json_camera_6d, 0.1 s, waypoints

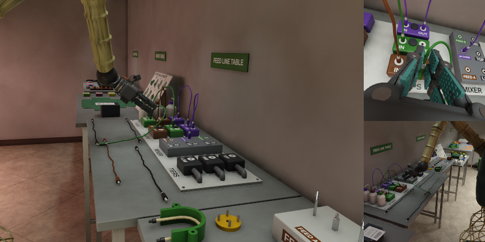R -135 -58 1308, 77 58 26, 17 21 -96, 12. Camera 378, 4 -97 -22
{"arm": {"position": [-0.135, -0.058, 1.308], "rotation": [0.616, -0.784, -0.068, 0.166, 0.214, -0.963], "gripper": 0.012}}

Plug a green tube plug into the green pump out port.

{"arm": {"position": [-0.042, -0.053, 1.326], "rotation": [0.505, -0.863, -0.026, 0.321, 0.215, -0.922], "gripper": 0.011}}
